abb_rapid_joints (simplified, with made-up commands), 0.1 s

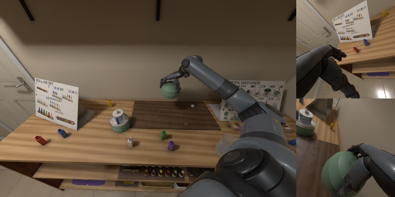R joints 21 76 -3 96 89 -73 -17, 581 -445 230, -1 0 -100, 87 49 -1, 96, tips 17 -16 119, 30 112 120, 6 116 118, -18 111 119. L joints -6 57 37 135 66 -99 20, 426 428 292, -1 1 -100, -100 0 1, 96, tips 17 13 122, 29 -106 123, 6 -107 125, -18 -107 121. Torso joints 705. Base. Head -27 38. Camera 126 -40 612, 70 -36 -62, -46 -89 0
T_ROB_R: MoveAbsJ [20.7,76.1,-3.3,95.6,89.5,-72.8,-16.7], v10, fine, tool0;
T_ROB_R: g_MoveTo 96.0;
T_ROB_R: Set_thumb [17.1,-16.0,119.3];
T_ROB_R: Set_index [29.7,112.0,119.7];
T_ROB_R: Set_middle [5.6,116.4,117.7];
T_ROB_R: Set_ring [-18.4,110.5,118.9];
T_ROB_L: MoveAbsJ [-6.0,56.8,37.0,134.8,66.4,-99.4,19.6], v10, fine, tool0;
T_ROB_L: g_MoveTo 96.0;
T_ROB_L: Set_thumb [16.9,12.7,121.9];
T_ROB_L: Set_index [29.1,-106.0,123.5];
T_ROB_L: Set_middle [5.6,-106.9,124.6];
T_ROB_L: Set_ring [-18.0,-107.0,121.0];
Set_torso [704.9];
Set_base [0.0,0.0,0.0];
Set_head [-27.3,38.5];

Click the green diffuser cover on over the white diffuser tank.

T_ROB_R: MoveAbsJ [22.7,75.6,-7.1,102.4,86.4,-70.8,-8.4], v300, fine, tool0;
T_ROB_R: Set_thumb [18.0,-0.4,123.1];
T_ROB_R: Set_index [28.8,101.3,123.0];
T_ROB_R: Set_middle [5.6,113.7,118.2];
T_ROB_R: Set_ring [-18.5,108.7,119.5];
T_ROB_L: MoveAbsJ [-6.0,56.8,37.0,134.8,66.5,-99.3,19.5], v10, fine, tool0;
